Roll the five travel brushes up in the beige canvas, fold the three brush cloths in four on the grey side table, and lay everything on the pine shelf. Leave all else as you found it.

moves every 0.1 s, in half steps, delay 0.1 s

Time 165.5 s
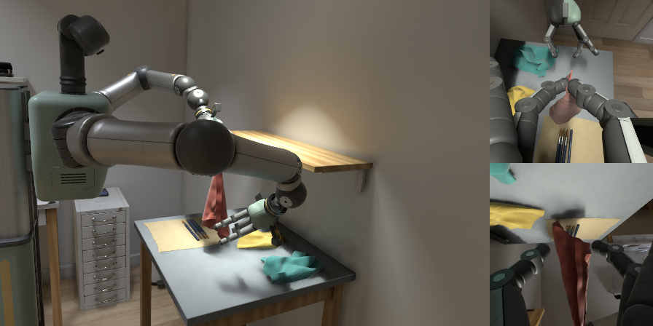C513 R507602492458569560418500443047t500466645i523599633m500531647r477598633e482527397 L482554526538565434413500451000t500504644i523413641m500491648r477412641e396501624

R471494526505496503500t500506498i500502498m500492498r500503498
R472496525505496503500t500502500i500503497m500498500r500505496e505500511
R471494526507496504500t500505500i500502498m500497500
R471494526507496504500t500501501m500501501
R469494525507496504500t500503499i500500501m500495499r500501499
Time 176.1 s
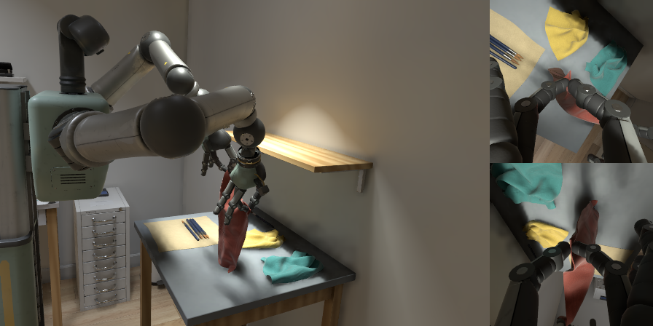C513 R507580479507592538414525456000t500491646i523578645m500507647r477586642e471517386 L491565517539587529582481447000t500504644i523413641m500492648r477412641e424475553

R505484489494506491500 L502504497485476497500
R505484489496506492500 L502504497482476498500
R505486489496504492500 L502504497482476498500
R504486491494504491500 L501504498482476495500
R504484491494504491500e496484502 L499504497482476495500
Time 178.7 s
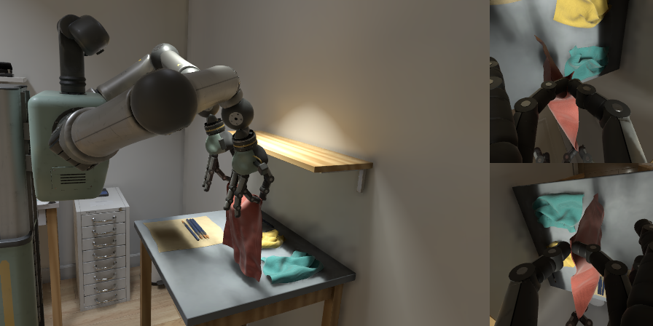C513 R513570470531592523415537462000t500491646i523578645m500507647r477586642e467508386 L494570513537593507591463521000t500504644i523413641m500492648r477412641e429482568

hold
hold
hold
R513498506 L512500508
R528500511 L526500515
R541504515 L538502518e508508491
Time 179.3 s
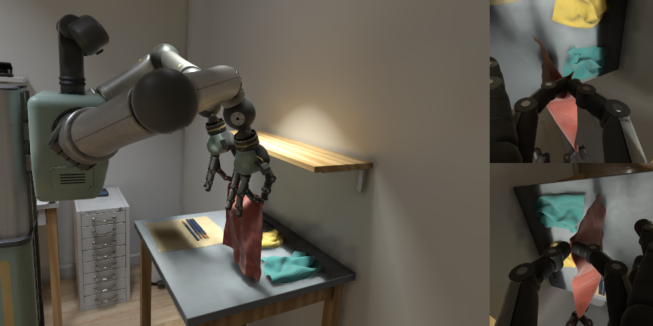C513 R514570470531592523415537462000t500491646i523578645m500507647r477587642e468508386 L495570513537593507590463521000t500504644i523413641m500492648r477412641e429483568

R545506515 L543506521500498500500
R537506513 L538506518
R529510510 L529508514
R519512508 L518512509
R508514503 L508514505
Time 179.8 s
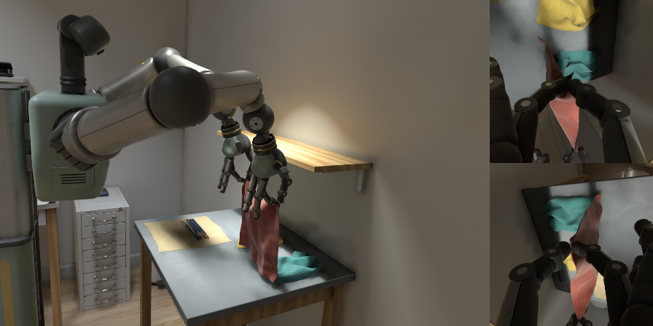C513 R526572474530593523415537462000t500491646i523578645m500507647r477587642e472506392 L506572518536593507591463522000t500504644i523413641m500492648r477412641e432485567

R497520501 L497520501
R488528497 L488528497
R481534492e498516489 L483536493
R478536493e496514488 L478538493
R478536493e496516488 L477536492
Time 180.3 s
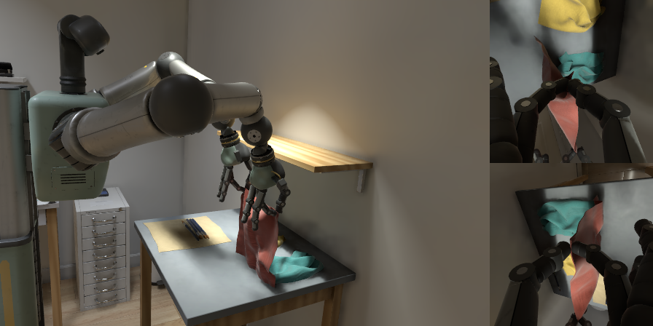C513 R525580473531592523415537462000t500491646i523578645m500507647r477587642e473509391 L505580517536593507590463521000t500504644i523413641m500492648r477412641e434489567

R477534492 L477534492499500502500
R477530492501500503500 L477532492499498502500
R477530492 L477530492499498502500
R475528491501500503500 L475528491498498503500
R475526491499500504500 L474528492498496503500
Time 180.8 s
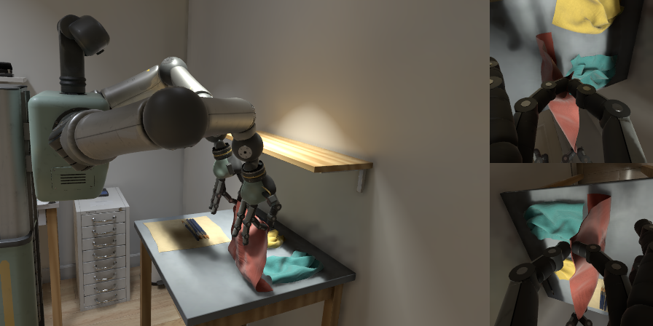C513 R519590471529593523415536462000t500491646i523578645m500507647r477587642e471514387 L500590515535593507591465523000t500504644i523413641m500492648r477412641e436493567

R472528489500498507500 L472528491498494503500
R472528489500498507500 L471528490497494505500
R472526489500500507500 L472526489495494504500
R471524490500500507500 L473524490495494504500e508512496
R469526489500500507500 L471526490496494507500
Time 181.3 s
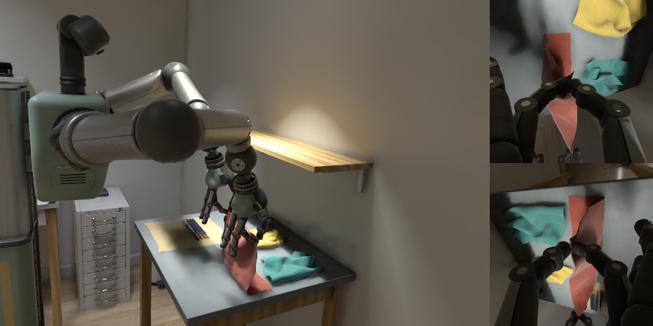C513 R512597467523594524413531462000t500491646i523578645m500507647r477587642e470519384 L493597512531595505591469528000t500504644i523413641m500492648r477412641e439497567

R472524489500498507500 L470526487496496507500
R472524489499498509500 L470526487496496507500
R469524489499500509500 L470524487496494507500
R467526488499500509500 L469526489496494507500
R470524487500498507500 L469524489496496507500
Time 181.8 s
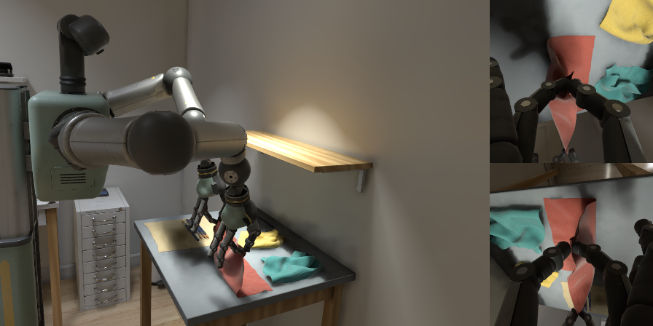C513 R505604464516596523411525461000t500491646i523578645m500507647r477587642e467523381 L486604509525597504591475533000t500504644i523413641m500492648r477412641e441501567

R469524489500498507500 L469524489496496507500
R469524489499500509500 L470524487496498507500
R472524489499500509500 L472524489496498507500
R472524489498500506500 L472524489497498508500
R469524489497500508500 L471524490497500508500
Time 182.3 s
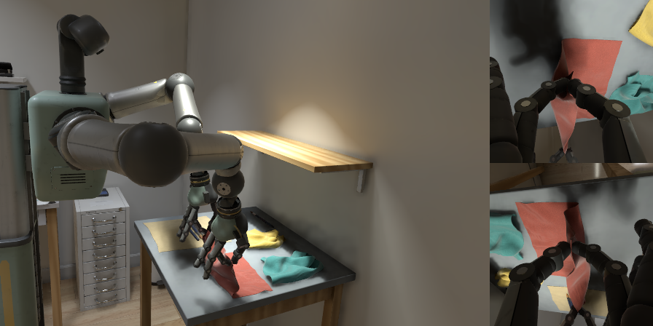C513 R497612461508597523410517460000t500491646i523578645m500507647r477587642e465527378 L477612505518598500591483537000t500504644i523413641m500492648r477412641e443506567

R469524489497500508500 L469526489496500507500
R472524489496500509500e501518498 L471524490495500508500
R472522489496500509500 L471524490496500509500
R470524487496500509500 L472524489496500509500
R469522489495500508500 L470524487496500509500e506518494
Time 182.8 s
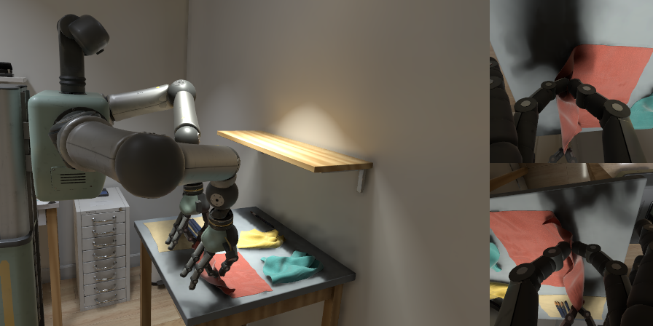C513 R490619457500598520409508460000t500491646i523578645m500507647r477587642e464531377 L470619502510599497592491538000t500504644i523413641m500492648r477412641e445512567

R469522489495500508500 L470522487495500508500e504516493
R469522489496500507500 L467522488495500508500
R468522486497500505500 L467524488497500508500
R468520486497500505500 L470522487
R467520488 L468520486499500502500
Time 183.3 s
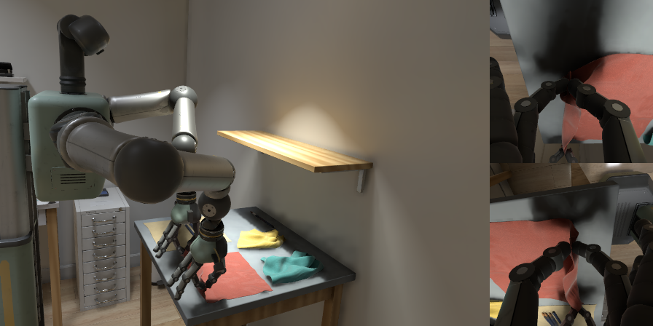C513 R482626454494598516409501459000t500491646i523578645m500507647r477587642e464533377 L462626498503600494593500538000t500504644i523413641m500492648r477412641e446517566

R467518488 L466518487
R467514488 L467516488
R471512490 L472512489
R478510493 L478508493
R484506495 L483506496
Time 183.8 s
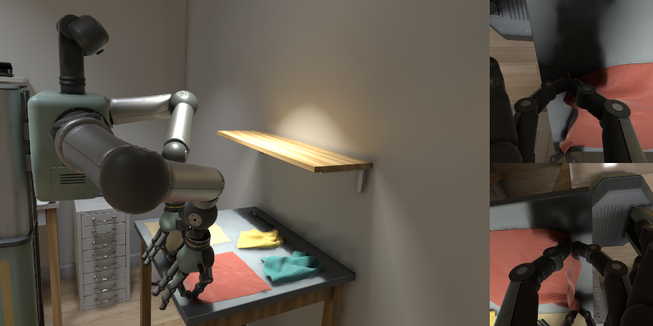C513 R474631450493598516409500459000t500491646i523578645m500507647r477587642e460536374 L454631494502600494593500538000t500504644i523413641m500492648r477412641e447521563

R491502496
R496498499 L496500499
hold
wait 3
L498498499
hold
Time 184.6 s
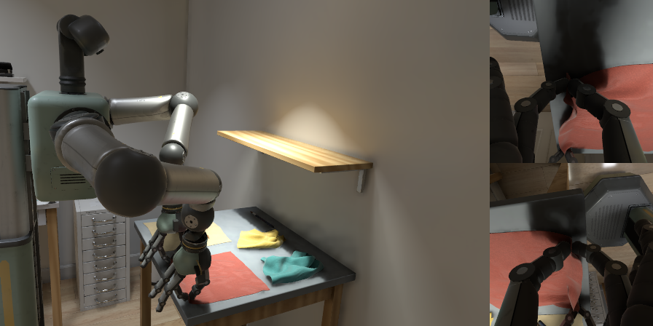C513 R473631450493598516409500459000t500491646i523578645m500507647r477587642e459536373 L453631494502600494593500538000t500504644i523413641m500492648r477412641e448522562

hold
hold
R496500499t500525485i500502499m500464476r500504497 L497500501t500479487i500496497m500536476r500498498
R496502499t500510493i500512494m500482489r500508494 L497502501t500495495m500518489r500496497
R494504498t500491498i500516491m500506497r500514489 L494504501t500514500i500489492m500495498r500488491
Rt500485499i500519488m500516499r500513490 L493504500t500520501m500485499
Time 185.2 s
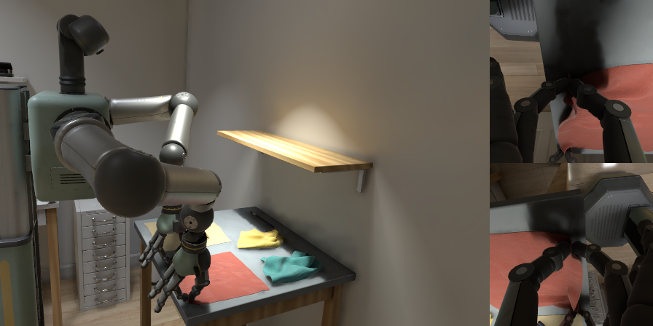C513 R472632450493598516409500460000t500490646i523580644m500507647r477587641e458536372 L453632494502600494593500538000t500505644i523413641m500492648r477413641e448522562

R496502499t500483500i500516489m500519500 Lt500522501m500483499
Rt500487501i500511492m500515502 Lt500515501i500496497m500486501r500496497
Rt500494501m500505501r500504497 Lt500506500i500496496m500495500r500496496
Rt500499500 Li500496496r500496496
Rr500504497 Lt500499500m500501500
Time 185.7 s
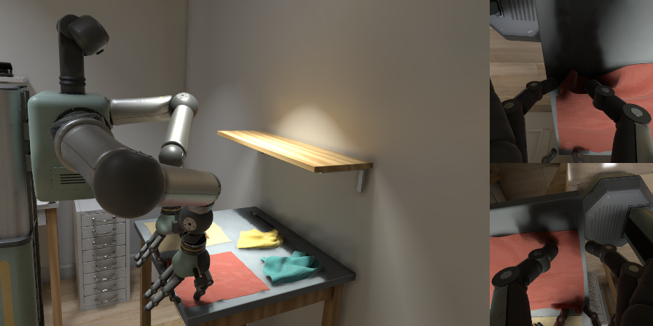C513 R472633449493598516409500460032t500475645i523603629m500524647r477597634e458537372 L452632494502600494593500538032t500526645i523403634m500476646r477402633e448523562

Rr500504496
Rr500504496
hold
Rr500502498
hold
R498494499 L498496503t500502500i500496496m500498500
R501482496r500505495 L497484505t500505500m500495500
R503470492 L493472510t500509500m500491500
R508460488 L493460517t500511500m500489500
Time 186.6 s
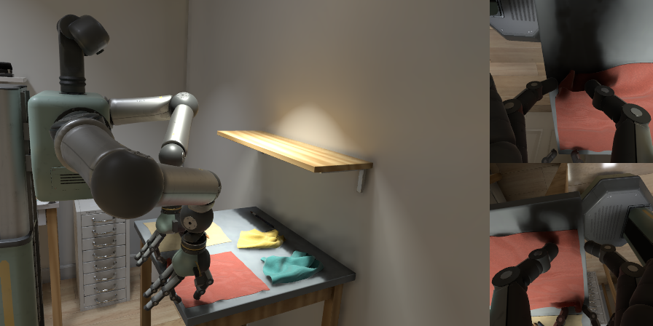C513 R472631449493598516409500459030t500475645i523603629m500523647r477597634e457537372 L452631494502600494593500538033t500526645i523403634m500475646r477402633e448522563

R510454488 L494454524t500512500m500488500
R510458488 L494460527500502500500t500513500m500488500
R512466489 L495468530500504500500t500513500m500488500
R515470491502500501500 L498472532503508499500t500513500m500488500
R519472493 L499472535504512501500t500511500m500490500e487468520
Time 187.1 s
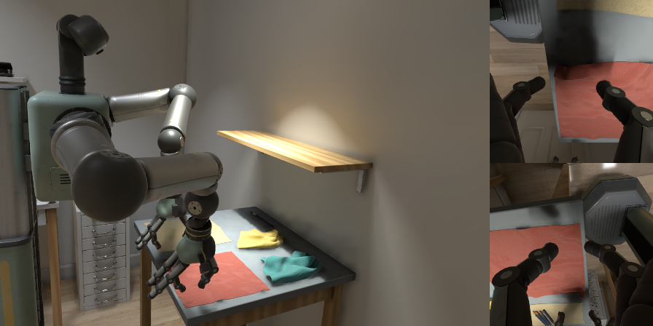C513 R475621445493598516409500459030t500475645i523603629m500523647r477598633e452537369 L451621500503600493593500537064t500541645i523403634m500459647r477402633e445515570

R520474494502500501500 L499474538504514501500
R522474495503500502500 L499476542506518499500
R524478497 L502480544507520497500
R524482499504500501500 L504482545508522498500
R526484500504500501500 L506484549508528498500
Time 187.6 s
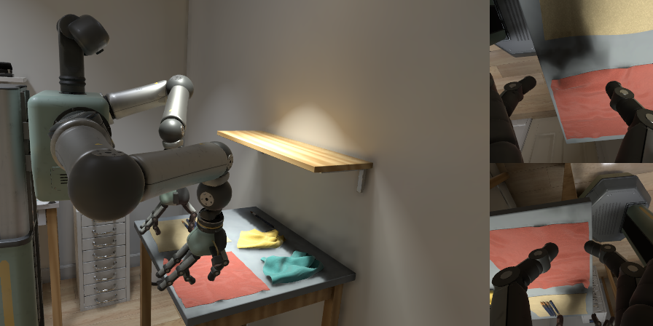C513 R482614443491598518409499459030t500475645i523603629m500523647r477598633e452536368 L452615511503600498597498522084t500552645i523403634m500450647r477402633e441507577

R528486501504500501500 L505486551508530498500
R527490503504500501500 L506490549510528499500
R524492504503500502500 L506494545508524498500
R518496505503500502500 L504496534506520499500
R513498506 L502496526506516499500
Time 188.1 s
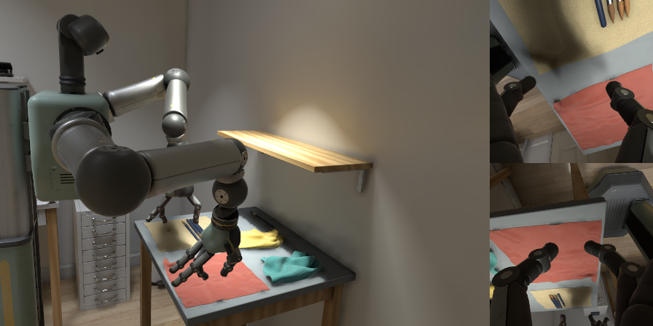C513 R489611444490597522409500459030t500475645i523603629m500523647r477598633e454535370 L454612524504600505600496497085t500552645i523403634m500450647r477402633e437502582

R505498503 L499498516
hold
hold
hold
L509502515504508498500
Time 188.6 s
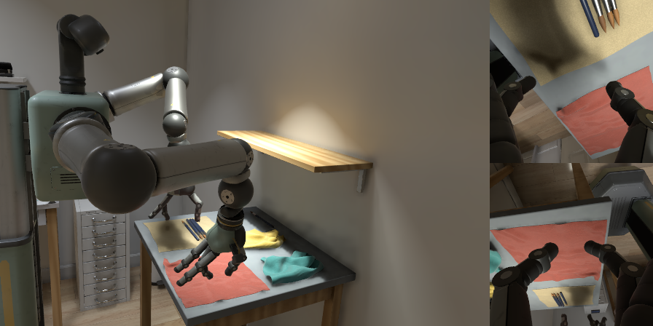C513 R491611444489597523409500459030t500475645i523603629m500523647r477598633e455535370 L454611527505600507599496490085t500552645i523403634m500450647r477402633e435501584

L520504532509516494500e496490495
L529506548513522492500e495488497
L535508556515526491500e496490499
L539510561517528489500
L539508561517528489500
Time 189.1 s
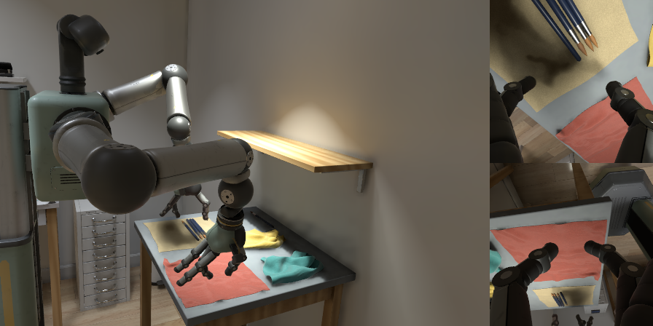C513 R491611444489597523409500459030t500475645i523603629m500523647r477598633e455535370 L462613538513598515595492471085t500552645i523403634m500450647r477402633e434499583

L537508560517528489500
L537508560515528488500
L536508562515528488500
L534508561517528489500
L537510560518528488500
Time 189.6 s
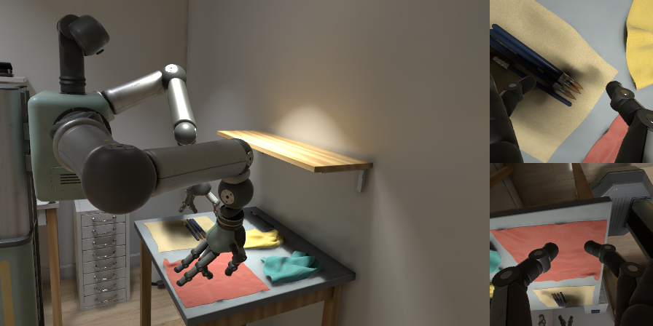C513 R491611444489597523409500459030t500475645i523603629m500523647r477598633e455535370 L473616555528593524583489445085t500552645i523403634m500450647r477402633e433498587

L538510559517528489500e494528539
L541510561517526489500e490550558
L543514562515524491500e487560563
L548514558514520493500e488554552
L551514553512516493500e490548541
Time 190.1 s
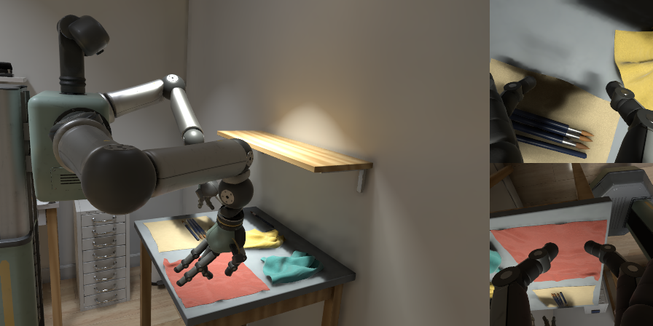C513 R491611445489597523409500459030t500475645i523603629m500523647r477598633e455535370 L486620571542586529566493425085t500552645i523403634m500450647r477402633e430507599

L554514550512516493500e489544536
L554514550512514496500e494540524
L554514550512514496500e492540523
L555514551511514495500e493540522
L555516551511512495500e495536516
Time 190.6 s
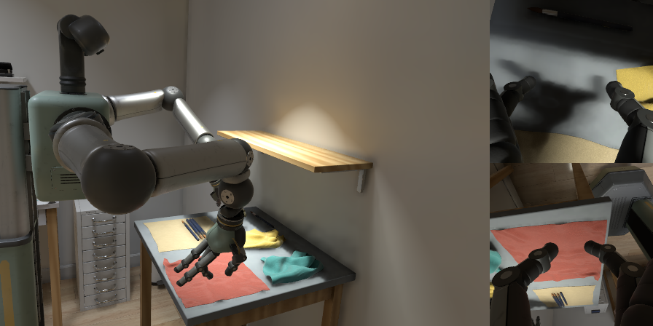C513 R491611444489597523409500459030t500475645i523603629m500523647r477598633e455535370 L502624585550581531555499416085t500552645i523403634m500450647r477402633e428519608

L558512550509512494500e496538514
L560510544507508497500e502536504
L562508541504504498500e510528492
L559504534e514520485
L548504529e517514482
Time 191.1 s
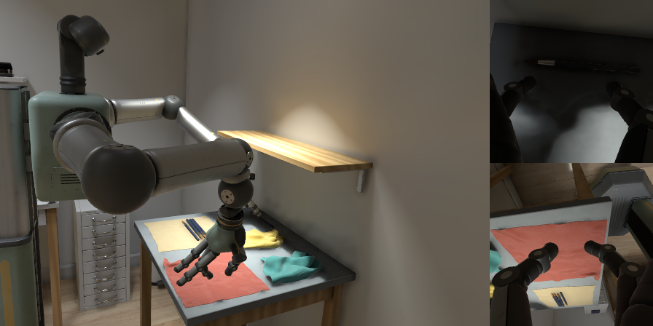C513 R491611444489597523409500459030t500475645i523603629m500523647r477598633e455535370 L519627597554578533548503413085t500552645i523403634m500450647r477402633e428528609

L497498501500500500500
hold
hold
hold
hold
L499498497499502497500
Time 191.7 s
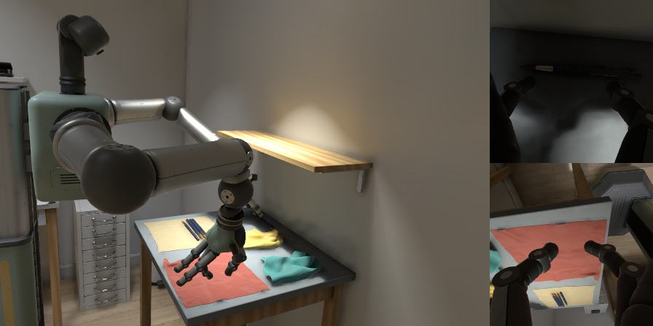C513 R491611444489597523409500459030t500475645i523603629m500523647r477598633e455535370 L520628597554578532548503412085t500552645i523403634m500450647r477402633e428529609

L501498496502506494500
L502500494503510492500
L504500491503512492500
L505500489503512492500
L504500491503512492500e490514512
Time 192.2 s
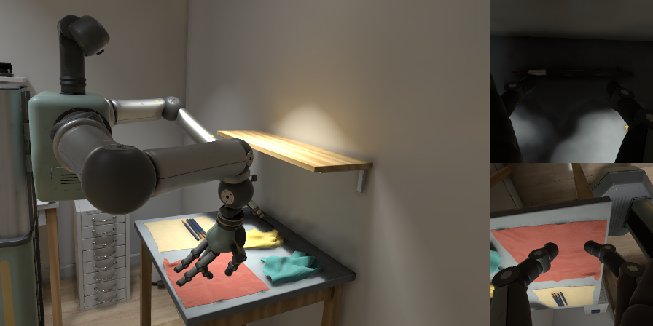C513 R491611444489597523409500459030t500475645i523603629m500523647r477598633e455535370 L521628596559575530542502409085t500552645i523403634m500450647r477402633e427529610

L501500491503512492500e489520517
L500502493503510492500e488520514
L502500494502508494500
L501498496502506497500
hold
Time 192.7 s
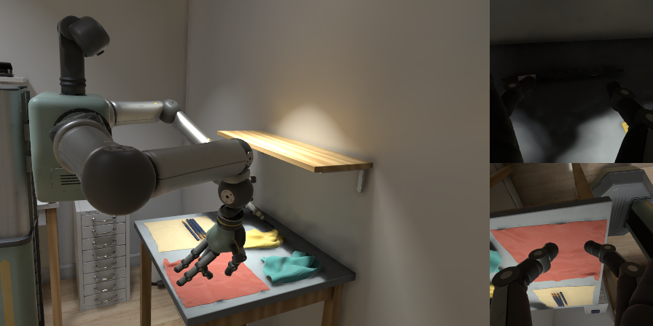C513 R491611445489597523409500459030t500475645i523603629m500523647r477598633e455535370 L523628593567570525533502406085t500552645i523403634m500450647r477402633e424532613

hold
L499498502
hold
hold
Le491524511
L497500501e480548523
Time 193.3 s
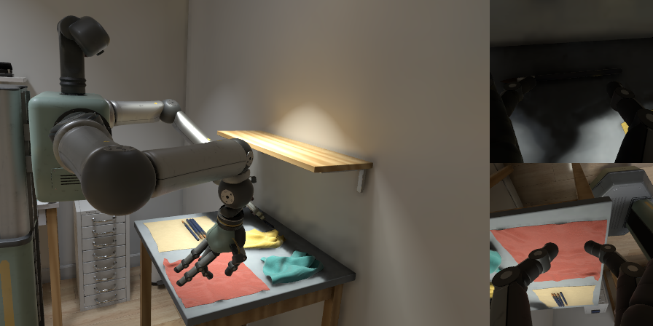C513 R491611444489597523409500459030t500475645i523603629m500523647r477598633e455535370 L523628593567569525532503405085t500552645i523403634m500450647r477402633e425532613

Le475560524
L496500502e474560521
Le476558515
Le478552512
Le478554507
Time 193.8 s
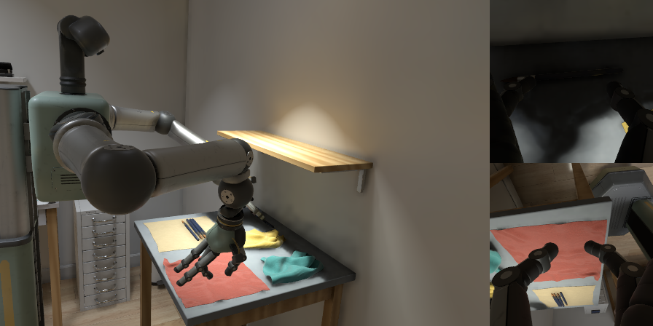C513 R491611445489597523409500459030t500475645i523603629m500523647r477598633e455535370 L523628593567570525532503405085t500552645i523403634m500450647r477402633e418546619

L497500501e478556505
Le478558500
Le478558497
Le477558495
Le484542495
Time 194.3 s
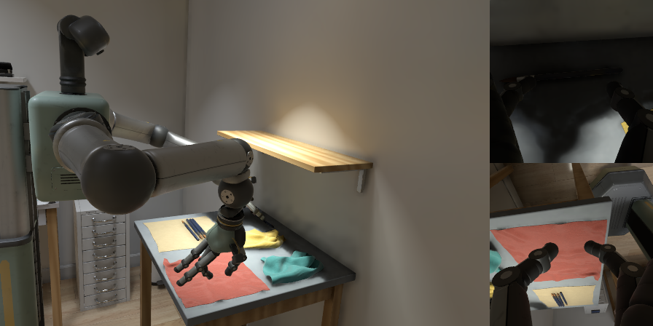C513 R491611444489597523409500459030t500475645i523603629m500523647r477598633e455535370 L523628593568569525532503405085t500552645i523403634m500450647r477402633e412561620

hold
L497498501
hold
hold
hold
L504500501
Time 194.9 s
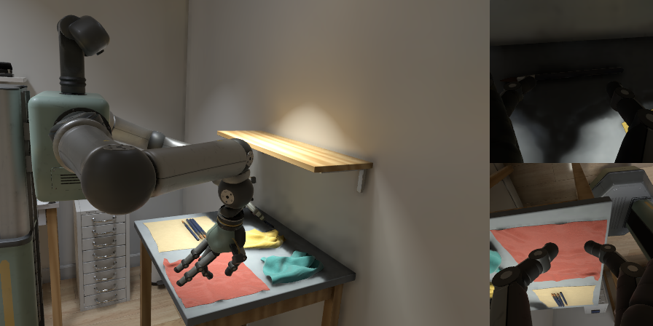C513 R491611444489597523409500459030t500475645i523603629m500523647r477598633e455535370 L523628593568569525532503405085t500552645i523403634m500450647r477402633e409567619

L513500502e517490492
L522500500499500502500e527480489
L526498500e533472486
L528500501e532474485
L528500501e528486483
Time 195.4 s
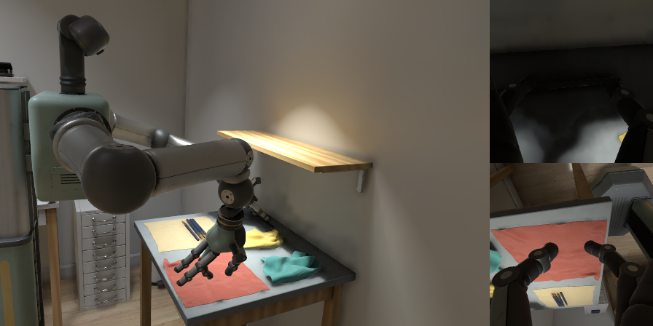C513 R491611444489597523409500459030t500475645i523603629m500523647r477598633e455535370 L528629593567570525532503405085t500552645i523403634m500450647r477402633e414563617

L526500500e525494480
L525502502e525492480
L521506504e524488482
L514512504e519490486
L508510505e512498489
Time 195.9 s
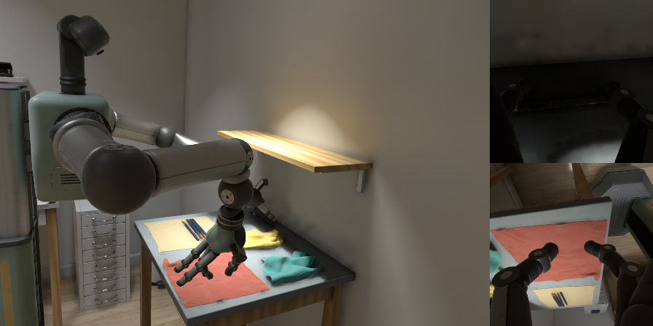C513 R491611444489597523409500459030t500475645i523603629m500523647r477598633e455535370 L535630593567570525532503405085t500552645i523403634m500450647r477402633e421559613

L505508503
hold
L497500501
hold
hold
hold
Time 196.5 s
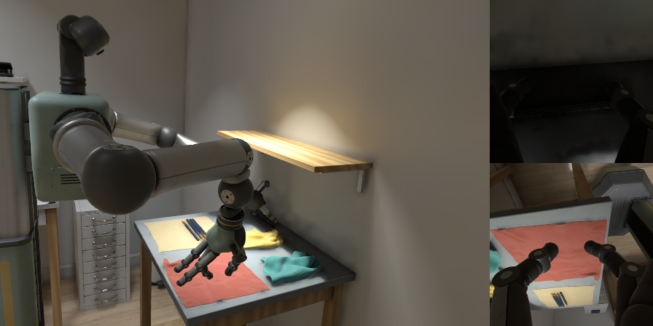C513 R491611444489597523409500459030t500475645i523603629m500523647r477598633e455535370 L537632594567570525532503405085t500552645i523403634m500450647r477402633e422559611

L497502501
L497504501
L498506499
L497506501
L497506501
L498506503e505496496
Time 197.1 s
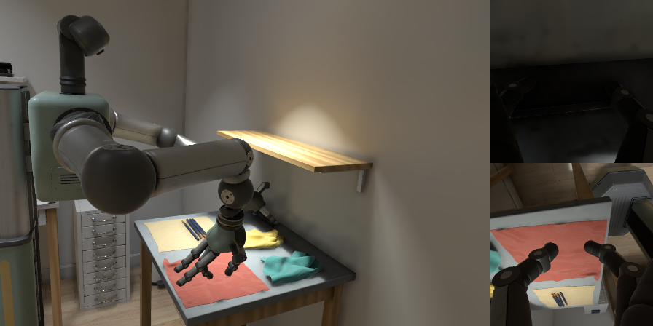C513 R491611444489597523409500459030t500475645i523603629m500523647r477598633e455535370 L537633594567570525532502405085t500552645i523403634m500450647r477402633e422560611

L499504502e508488496
L499504502r500497498e508490496
L497508501r500497497e506498494
L497498501r500497497e502502497
Lr500497497e498504499
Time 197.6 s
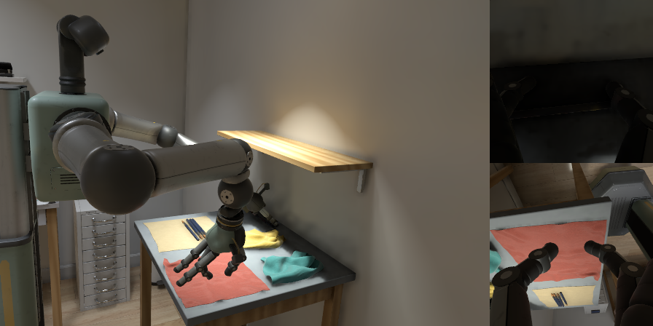C513 R491611444489597523409500459030t500475645i523603629m500523647r477598633e455535370 L537634594568570524532502405085t500552645i523403634m500450647r477400632e423558611

Lr500497497
Lr500498499
hold
hold
L494498501
L491498499498500499500t500500499
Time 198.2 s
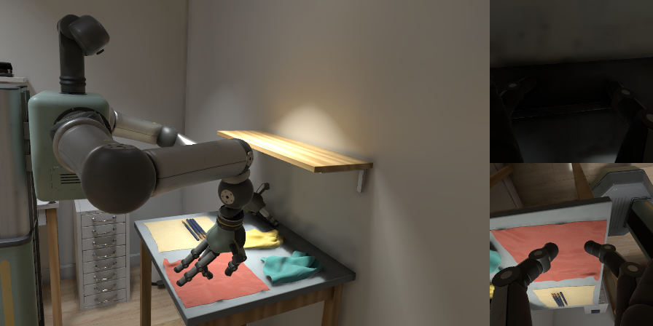C513 R491611444489597523409500459030t500475645i523603629m500523647r477598633e455535370 L537634594567570525532502405085t500552645i523403634m500450647r477397629e423559611

L489498498
L489498498
L489498495
L488498497t500500501
L488498497r500501501
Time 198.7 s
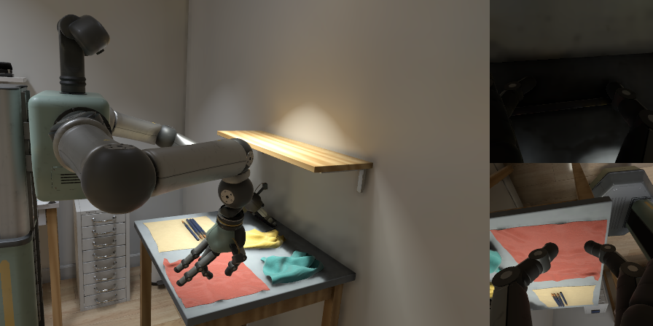C513 R491611444489597523409500459030t500475645i523603629m500523647r477598633e455535370 L535634593567570524532502405085t500552644i523403634m500450647r477397629e422559612

L488500497
L488500497
L488500497
L488500497
L488500497
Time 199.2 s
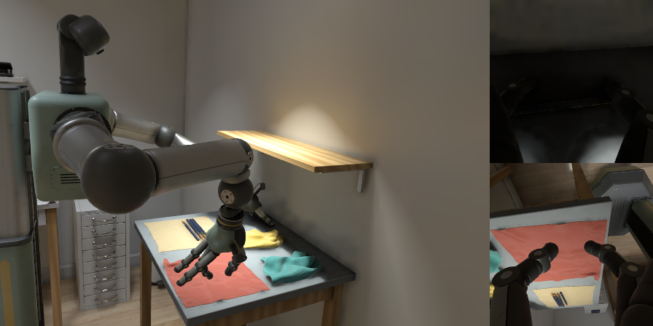C513 R491611444489597523409500459030t500475645i523603629m500523647r477598633e455535370 L532634592567570524532502405085t500552645i523403634m500450647r477397629e420559613

L488500497t500500499
L487500494
L486500496
L488500497
L489500498r500501500
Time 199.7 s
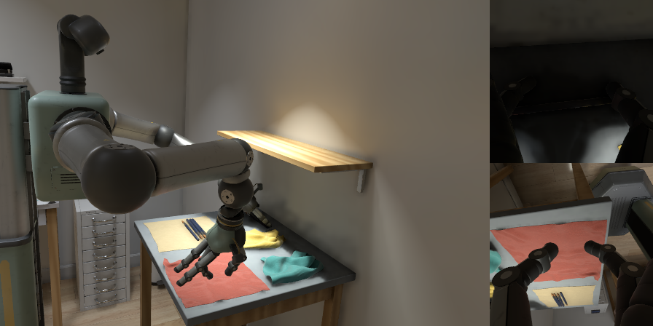C513 R491611444489597523409500459030t500475645i523603629m500523647r477598633e455535370 L530634591567570524532502405085t500552645i523403634m500450647r477397629e419559615

L488500497
L488500497
L488498497
L488498497t500500501r500498499
L489498495r500498498
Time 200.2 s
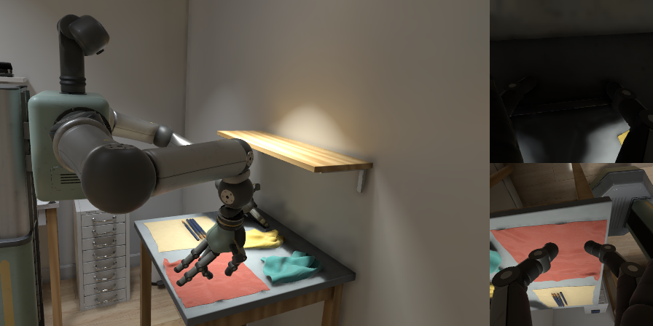C513 R491611444489597523409500459030t500475645i523603629m500523647r477598633e455535370 L527634590567570524532502405085t500552644i523403634m500450647r477398629e418559616

L491498496r500499499
Lt500499500r500502502
Lr500502502
Lr500502501
Lr500501501
